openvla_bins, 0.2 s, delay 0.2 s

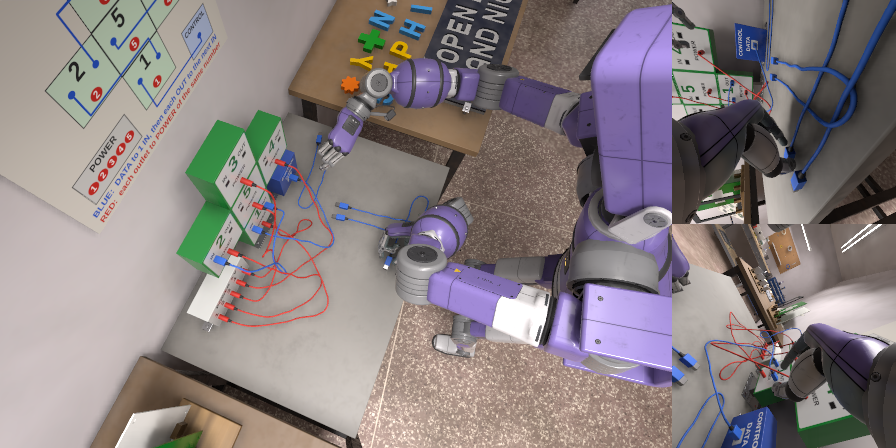R -27 -160 1026, -60 47 65, -18 71 -68, 13, tips 15 27 124, 15 67 126, 7 44 74, -10 41 66. L 146 92 1119, -33 85 41, 89 42 -15, 12, tips 15 -27 124, 15 -66 125, 6 -43 74, -10 -40 66. Base. Camera 1094, -1 -36 -93

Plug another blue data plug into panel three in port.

128 128 128 128 128 128 35 128 128 128 128 128 128 128 128 128 128 128 128 128 129 128 128 128 128 28 128 126 128 127 129 128 128 128 128 128 128 128 128 128 128
